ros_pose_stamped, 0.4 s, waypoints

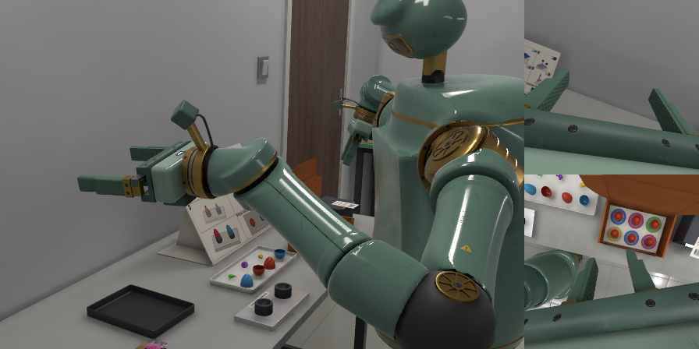R 128 -619 289, 34 -1 -94, 1 -100 1, 40. L 553 246 458, 94 -35 -7, -33 -93 13, 110. Base. Camera 336 1022 650, 2 -97 -24, -100 -3 2
right_pose: {position: {x: 0.1284, y: -0.6192, z: 0.2889}, orientation: {x: 0.985, y: 0.003, z: 0.174, w: 0.005}}
right_gripper: {position: 0.0402}
left_pose: {position: {x: 0.5532, y: 0.2464, z: 0.4576}, orientation: {x: 0.728, y: -0.080, z: 0.661, w: 0.165}}
left_gripper: {position: 0.1100}
base: {forward: 0.0000, left: 0.0000, turn_left: 0.000}

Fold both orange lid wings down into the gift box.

right_pose: {position: {x: 0.1284, y: -0.6190, z: 0.2893}, orientation: {x: 0.985, y: 0.003, z: 0.174, w: 0.005}}
left_pose: {position: {x: 0.5531, y: 0.2464, z: 0.4579}, orientation: {x: 0.727, y: -0.080, z: 0.661, w: 0.165}}
base: {forward: -0.0060, left: -0.0167, turn_left: -0.013}
